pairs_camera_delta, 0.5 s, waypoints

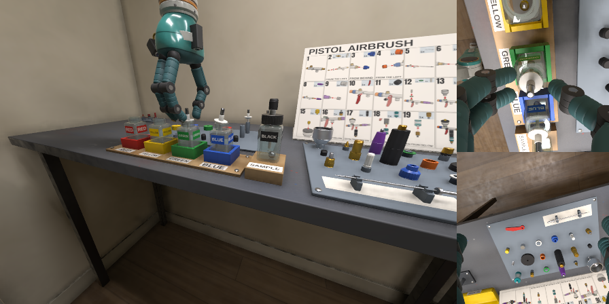R 245 -148 4, 0 94 35, -83 -20 53, 126, tips 0 -75 146, 12 74 147, -12 74 147. L -80 -79 300, 0 94 34, 53 -28 80, 31, tips 0 24 146, 12 -24 147, -12 -24 146. Base. Head 34 20. Camera 122, 0 -94 -35

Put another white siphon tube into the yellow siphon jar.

R: position x=+0 y=+0 z=-1 rotation rx=+0.1 ry=+0.0 rz=+0.0 | L: position x=+45 y=-58 z=+41 rotation rx=+0.1 ry=+0.1 rz=-0.3 grip=+12 thumb thumb_x=+0 thumb_y=+7 thumb_z=+0 index index_x=+0 index_y=-6 index_z=+0 middle middle_x=+0 middle_y=-4 middle_z=+0 | base forward=+0 left=+0 turn_left=+0.0
